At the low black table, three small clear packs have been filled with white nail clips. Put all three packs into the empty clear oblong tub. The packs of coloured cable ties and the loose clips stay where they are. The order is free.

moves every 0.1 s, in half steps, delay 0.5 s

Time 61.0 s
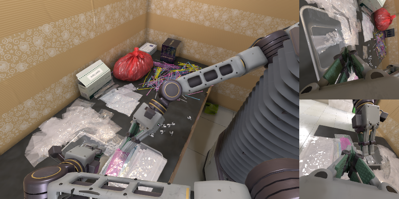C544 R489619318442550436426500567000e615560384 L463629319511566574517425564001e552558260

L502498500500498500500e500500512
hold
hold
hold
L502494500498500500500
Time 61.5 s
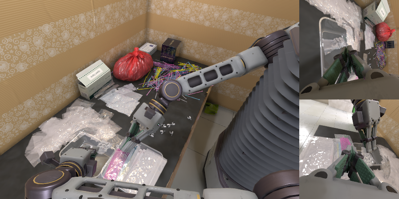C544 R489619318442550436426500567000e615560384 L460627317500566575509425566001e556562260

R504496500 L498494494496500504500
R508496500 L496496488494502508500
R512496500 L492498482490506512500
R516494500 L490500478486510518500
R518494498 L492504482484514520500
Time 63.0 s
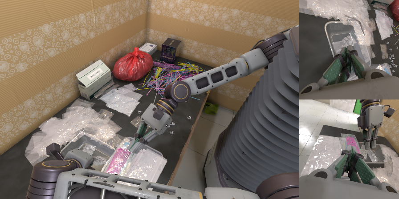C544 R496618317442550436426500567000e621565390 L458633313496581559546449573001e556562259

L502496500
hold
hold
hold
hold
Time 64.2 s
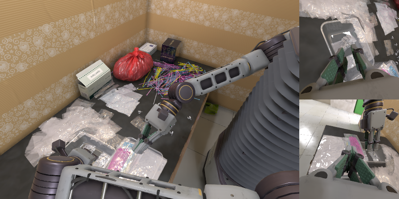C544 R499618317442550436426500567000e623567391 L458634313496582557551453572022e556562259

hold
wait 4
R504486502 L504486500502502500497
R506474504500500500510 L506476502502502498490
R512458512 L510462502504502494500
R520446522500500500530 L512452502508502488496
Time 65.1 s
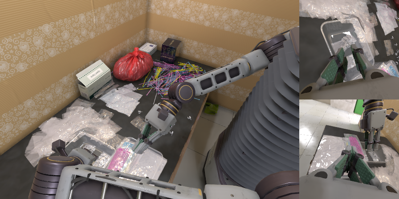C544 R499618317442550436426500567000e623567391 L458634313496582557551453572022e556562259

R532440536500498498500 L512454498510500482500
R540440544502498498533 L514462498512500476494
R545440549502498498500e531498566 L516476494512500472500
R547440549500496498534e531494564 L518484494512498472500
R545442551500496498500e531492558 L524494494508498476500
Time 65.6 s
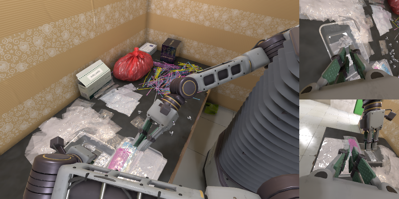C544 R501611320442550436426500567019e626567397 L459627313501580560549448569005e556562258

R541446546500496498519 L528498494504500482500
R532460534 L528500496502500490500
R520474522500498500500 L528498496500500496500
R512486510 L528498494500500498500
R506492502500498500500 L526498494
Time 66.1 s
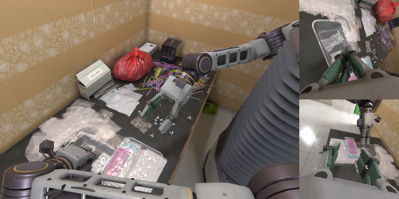C544 R512595333444552436425500566073e636567414 L463622312517571568534431563000e551556260

L526498496
R500498500 L528496498
L528496498
L528496496
L526496496
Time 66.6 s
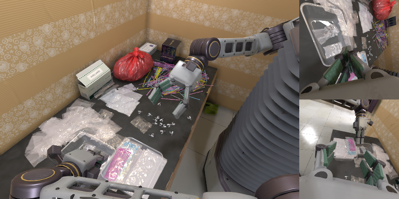C544 R517589338445553435424500565080e640566420 L471623311521570569531429563000e556562256

L524496498
L518498498
L514498498
hold
hold
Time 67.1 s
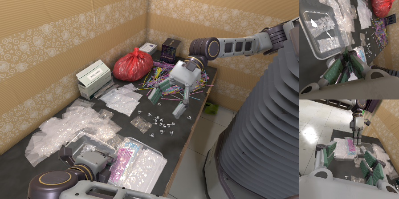C544 R517590338445553435424500564080e639566420 L477623310521570569531429563000e563567252

L496492500
L490486500500500500510
L482476498500500502509
L478466496502500504526
L476458492506500508500
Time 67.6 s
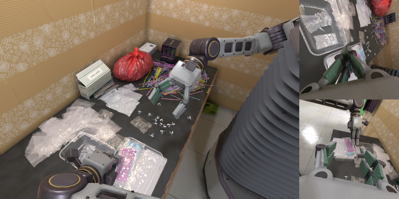C544 R517590338445553435424500564080e639566420 L480623310521569569531428563000e566569251

L478458490508500510534
L478456488508500512500
L480454488508500512526
L482456488508502512500e492490488
L482460488506502512516
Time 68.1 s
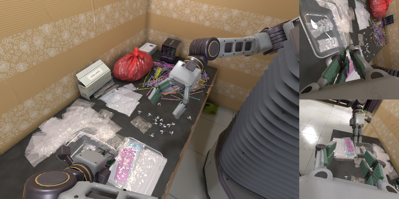C544 R517590338445553435424500564080e639566420 L475617308519569570533428561025e563566251

L486468492506500508500
L492478496504500504500
L496488498502500502500
hold
hold
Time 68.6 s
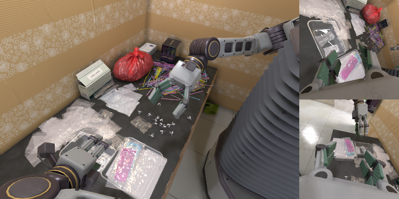C544 R517590338445553435424500564080e639566420 L469606305512565575541428556069e562565248

hold
hold
hold
hold
hold
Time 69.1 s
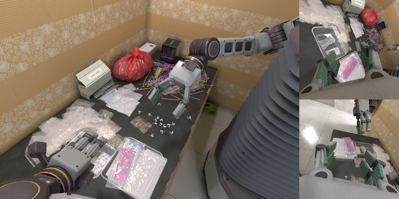C544 R517590338445553435424500564080e639566420 L467604304511564576542428555069e561564248

hold
hold
hold
hold
hold
hold
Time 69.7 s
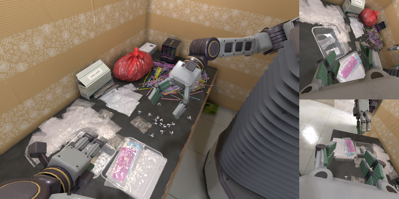C544 R517590338445553435424500564080e639566420 L468604304511564576542428555069e561564248

hold
hold
hold
hold
hold
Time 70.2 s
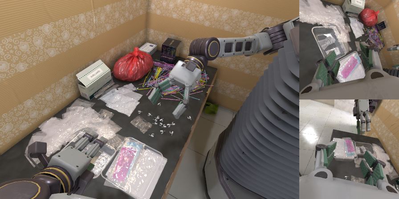C544 R517590338445553435424500564080e639566420 L468604304511564576542428555069e561564248

hold
hold
hold
hold
hold
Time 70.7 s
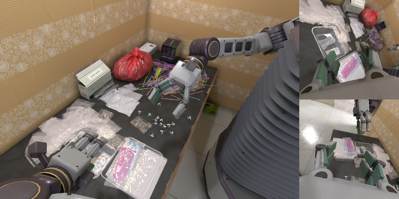C544 R517590338445553435424500564080e639566420 L468604304511564576542428555069e561564248

done
